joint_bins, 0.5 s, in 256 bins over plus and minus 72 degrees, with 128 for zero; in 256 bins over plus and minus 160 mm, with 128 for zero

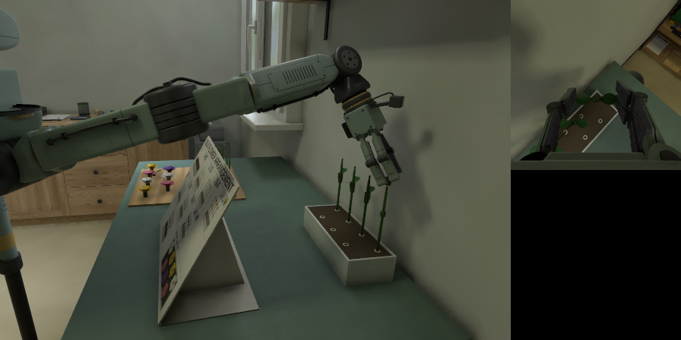R joints 25 108 -91 43 -107 88 64, 985 -122 255, 37 -40 -84, -73 -69 0, 65. Torso joints 612. Base. Camera 565 -708 465, 20 93 -31, 98 -21 2

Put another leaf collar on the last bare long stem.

131 124 127 135 127 125 133 130 128 128 128 128
